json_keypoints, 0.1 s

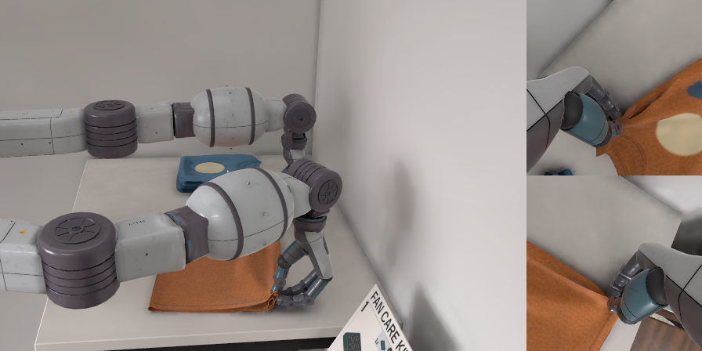R 919 -110 33, -63 9 -77, 76 -11 -64, 0, tips 22 53 150, 29 71 154, 6 67 152. L 964 280 32, -63 9 -77, -76 11 64, 0, tips 24 -53 151, 31 -73 154, 7 -69 153. Base. Camera 701 -1262 775, 14 91 -39, 99 -14 3
{"right": {"points": [995.2, -120.5, 125.3, 911.9, -108.9, 39.2, 927.1, -111.1, 26.4], "thumb": [22.3, 53.3, 150.3], "index": [28.8, 71.3, 153.9], "middle": [6.0, 66.8, 151.6]}, "left": {"points": [1040.1, 268.9, 124.3, 956.5, 281.1, 38.5, 971.7, 279.0, 25.7], "thumb": [24.2, -53.3, 151.1], "index": [30.8, -72.9, 154.5], "middle": [6.6, -69.2, 152.6]}, "base": [0.0, 0.0, 0.000]}

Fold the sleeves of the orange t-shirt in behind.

{"right": {"points": [993.8, -120.2, 127.2, 911.8, -108.9, 39.8, 927.3, -111.2, 27.3], "thumb": [22.8, 54.8, 148.8], "index": [29.8, 65.8, 151.4], "middle": [6.0, 69.8, 153.1]}, "left": {"points": [1038.7, 270.6, 126.5, 956.4, 281.9, 39.3, 971.8, 279.7, 26.7], "thumb": [22.6, -55.8, 149.6], "index": [29.6, -65.9, 152.0], "middle": [6.1, -70.2, 152.6]}}
